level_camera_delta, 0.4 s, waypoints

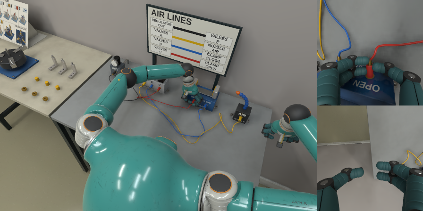R 507 750 467, 24 94 23, -87 10 48, 23, tips 0 -20 129, 12 19 131, -12 20 131. L 212 911 781, 26 96 -13, -83 29 48, 5, tips 0 12 128, 12 -10 130, -12 -12 130. Base. Camera 943, 1 76 64, 100 -2 0

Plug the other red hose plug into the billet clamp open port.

R500500500500500500499t500500500i500500500m500500500 L499501497500500500501t500505501i500494500m500496500 B500500500
